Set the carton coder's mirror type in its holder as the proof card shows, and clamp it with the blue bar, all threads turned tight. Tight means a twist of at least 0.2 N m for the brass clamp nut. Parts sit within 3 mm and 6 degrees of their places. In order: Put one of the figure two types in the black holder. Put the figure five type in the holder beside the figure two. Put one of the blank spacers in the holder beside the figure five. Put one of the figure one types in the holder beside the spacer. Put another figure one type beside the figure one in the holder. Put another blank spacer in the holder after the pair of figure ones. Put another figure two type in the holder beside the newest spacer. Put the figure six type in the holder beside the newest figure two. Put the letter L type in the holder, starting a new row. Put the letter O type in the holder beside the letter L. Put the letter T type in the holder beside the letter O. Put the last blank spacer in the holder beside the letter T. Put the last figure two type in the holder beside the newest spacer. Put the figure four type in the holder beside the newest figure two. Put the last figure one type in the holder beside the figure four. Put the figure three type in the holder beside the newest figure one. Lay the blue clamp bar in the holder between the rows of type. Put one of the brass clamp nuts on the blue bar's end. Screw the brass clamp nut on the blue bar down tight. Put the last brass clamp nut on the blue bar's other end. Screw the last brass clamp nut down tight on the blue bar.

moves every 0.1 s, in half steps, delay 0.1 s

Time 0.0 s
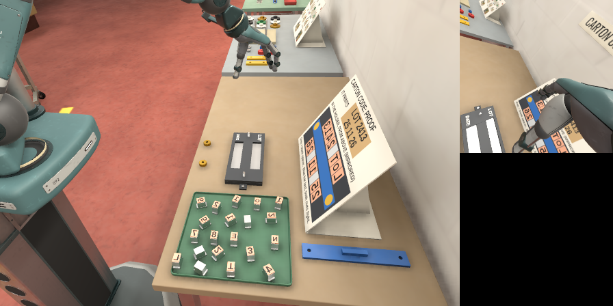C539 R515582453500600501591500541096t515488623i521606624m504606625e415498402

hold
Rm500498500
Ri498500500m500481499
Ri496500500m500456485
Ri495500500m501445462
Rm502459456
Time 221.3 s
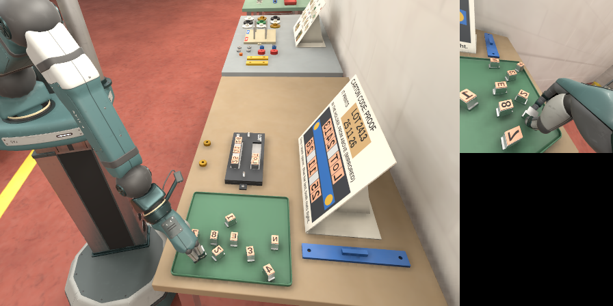C539 R474655356524596515554500416006t515531624i516562626m506543574e410528394

Rt500502499m500500498
Rt500503500i500498500m500500497
hold
hold
hold
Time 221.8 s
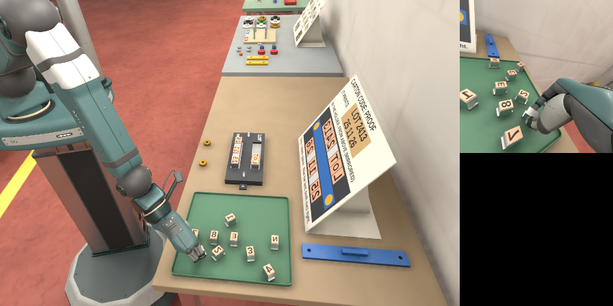C539 R474655356524596515554500416007t515531624i516561626m506543571e410528394

R500490500
R500478500
R499458502
R502446507
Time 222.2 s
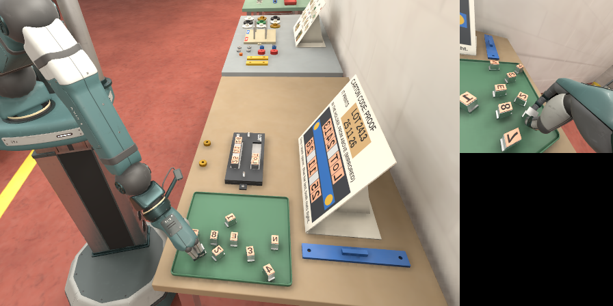C539 R474652356524596515554500416007t515531624i516561626m506543571e410526395

R512452527500494500500
R524470554500488500500
R540490583500482500500
R550504603500478500500
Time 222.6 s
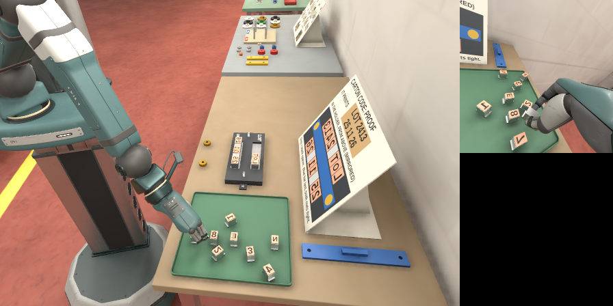C539 R477644364524596517559500419006t515531624i516562626m506543571e407519400

R554514617500476500500
R552516616500476500500
R546514602500478500500
R539514585500482500500
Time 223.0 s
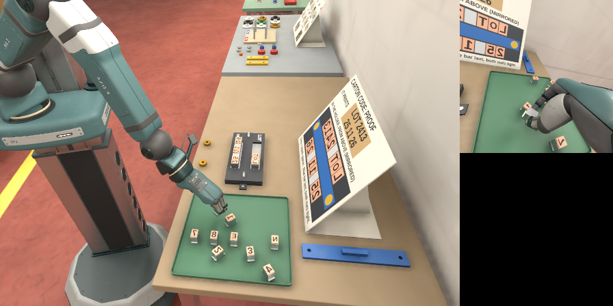C539 R488647386520596520572500430006t515531624i516561626m506543571e413520409

R527520557500488500500
R514526534
R506530515
R502530507500500500500
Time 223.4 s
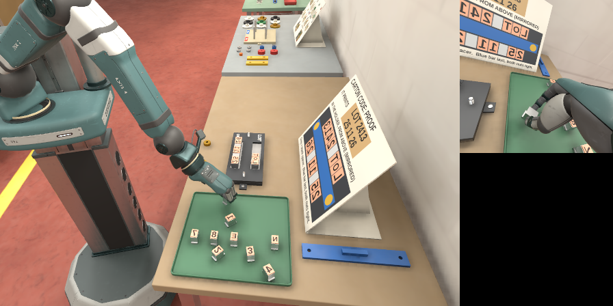C539 R492651396518596522577500436006t515531624i516561626m506543571e418524414

R501520503500500500500
R499510502
R500502500
hold
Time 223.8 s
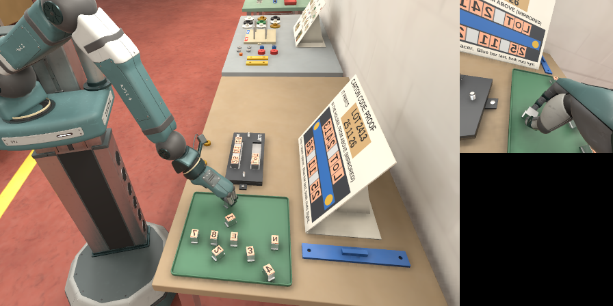C539 R493655397518596522577500436006t515531624i516561626m506543571e420527414

R500500500
hold
hold
R498502499503504499500
R498502499506508496500
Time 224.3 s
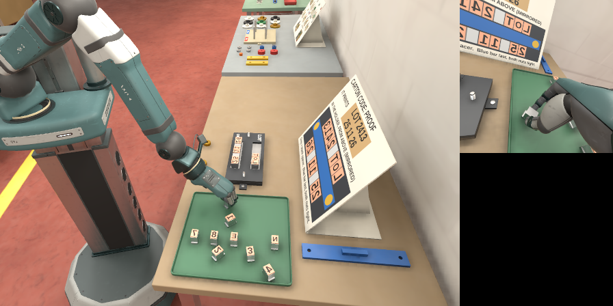C539 R493655397518596522577500436006t515531624i516561626m506543571e420527414

R496504499509514492500
R496504499513518487500
R494504498516524482500
R494504498518528478500
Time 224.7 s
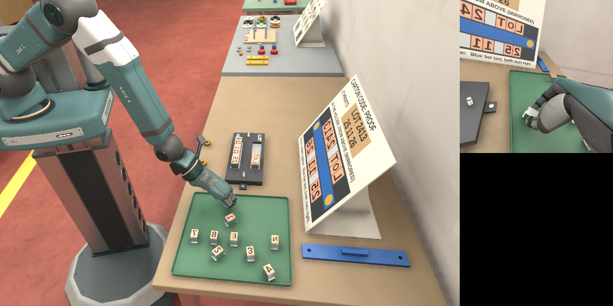C539 R492655397526593526571500429006t515531624i516561626m506543571e421528413

R494506498519528475500
R494506498520528473500
R492506499520526471500
R492506499519524468500
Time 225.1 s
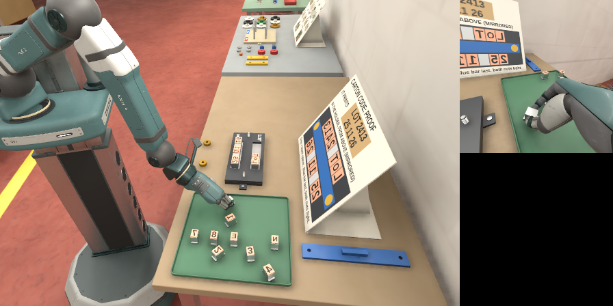C539 R492656397546583531556500417006t515531624i516561626m506543571e422531412

R494508500518522466500
R496508499515518467500
R496506499509510478500
R498502499505504491500
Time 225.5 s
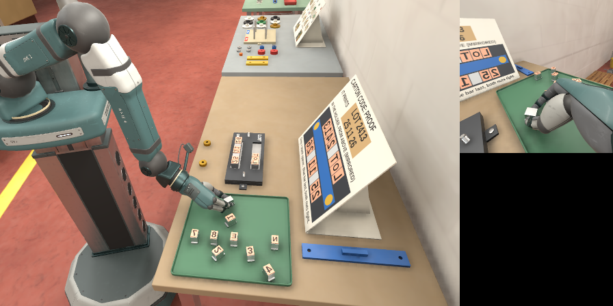C539 R492656397568566532542500409006t515531624i516561626m506543571e425538411

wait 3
Rt500501500i500499500
Rt500499500i500501500
Rt500497500i500503500
Rt500495500i500506500
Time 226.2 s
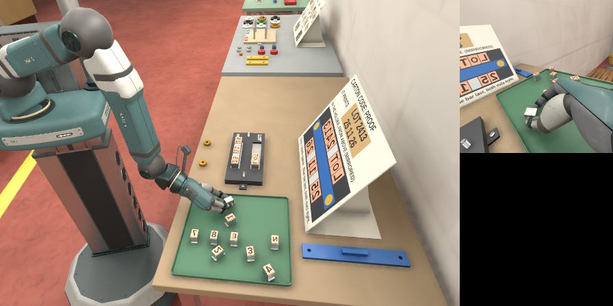C539 R492657397571562532541500409007t515530625i516562626m506543571e426539411

Rt500493500i499508500m500500502
Rt500496500i499505500
Rm500500502
Rm500500502
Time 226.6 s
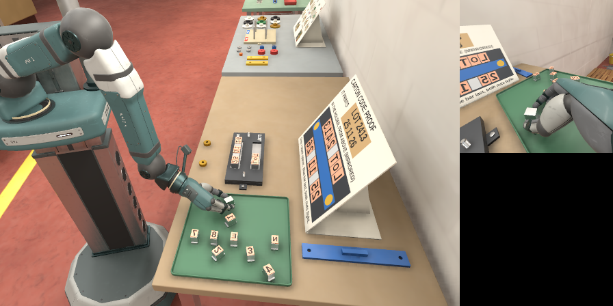C539 R492657397571562532541500409017t515525625i515569626m506543573e426540411

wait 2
R498488499
R500476500497498501500t500499500i500501500
R502468501485490506500
R504470501470480513500
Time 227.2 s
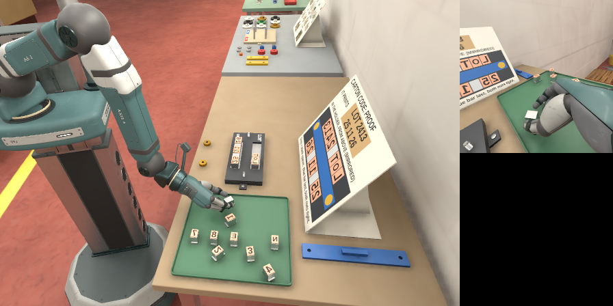C539 R492654397571563532542499409018t515524625i515570626m506543574e425537411

R504478501460472520500
R505488504453468522500
R504494506450464524500
R506496506450464524500
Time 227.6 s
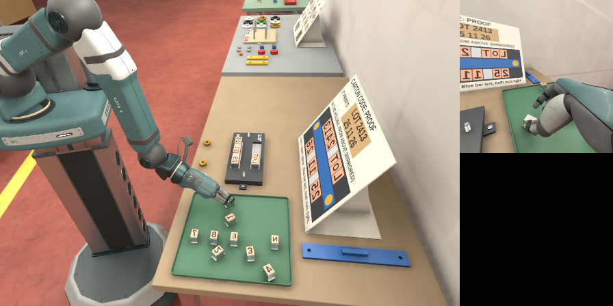C539 R492650397555580523560480423018t515524625i515570626m506543574e422531412

R504496506452462524500
R504496506453462522500
R504496506451460522500
R504498508451460520500
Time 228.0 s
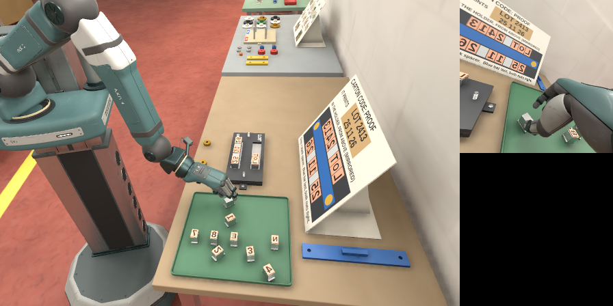C539 R492650397537593504582470451018t515524625i515570626m506543574e421528414

R504498508453460520500
R504500508453460520500
R504500508453458520500
R501502509453458520500
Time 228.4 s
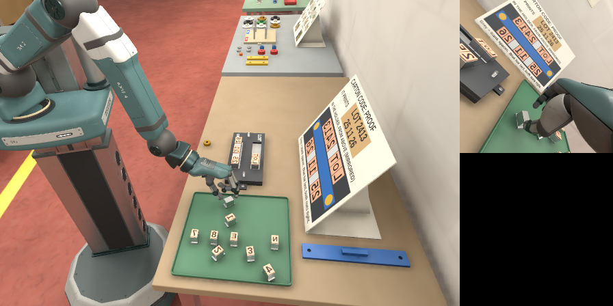C539 R493650397525595480595472488018t515524625i515570626m506543574e420526416

R499502508454458518500
R500502506454458518500
R500502506456458519500
R500504506459460516500
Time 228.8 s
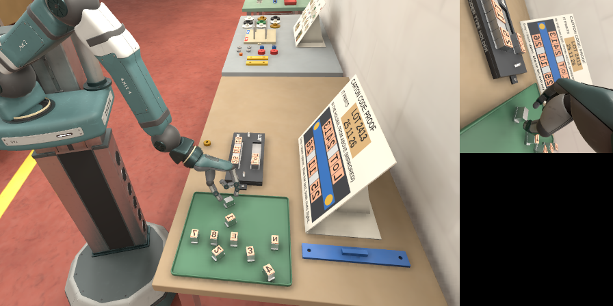C539 R493650398522587456596488524018t515524625i515570626m506543574e420525419

R499516504472472510500
R499528502485486506500
R500526500
R500514500t500506500i500493500
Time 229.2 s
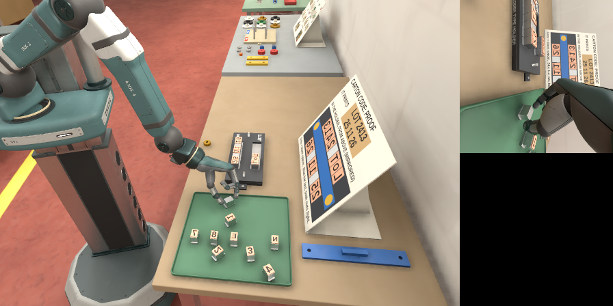C539 R493654398525580445591500541018t515524625i515570626m506543574e422527420

hold
Rt500506500i500492500
R500500500t500505500i500492500
Rt501503499i501495498m500500499
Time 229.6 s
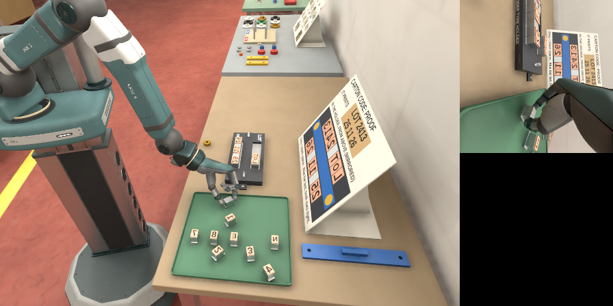C539 R493655398525580446591500541011t515528625i515564626m506543574e423529420

Rm500500498
Rm500500497
Rt500503499i500497499m500500497
hold
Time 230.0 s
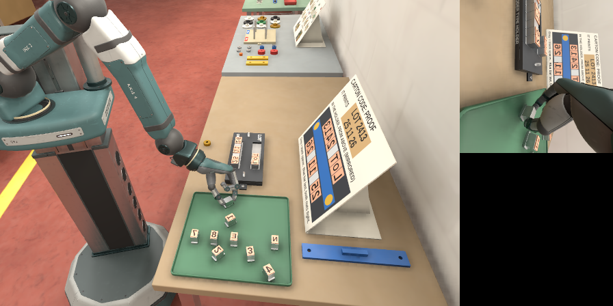C539 R493655398525580446591500541011t515527625i516563625m506544572e423529420

hold
R500502500504504501500
R501502498509508503500
R501500498517514506500
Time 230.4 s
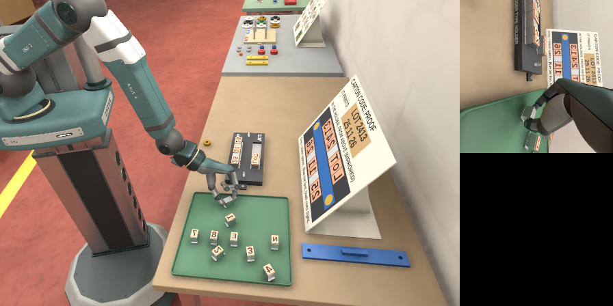C539 R493655398523581447592500540011t514527624i515563625m506544571e423529420

R503500497523520508500
R504500495530528510500
R504500495535534509500
R504500495535538507500
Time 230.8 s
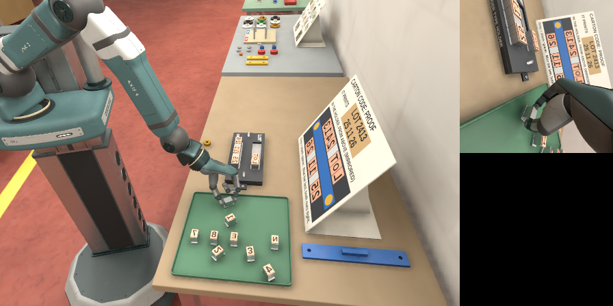C539 R493656398510591460597499524011t514527624i515563625m506544571e422528419

R504500495536540506500
R503500492535542501500
R501500492534544499500
R500502494533544496500
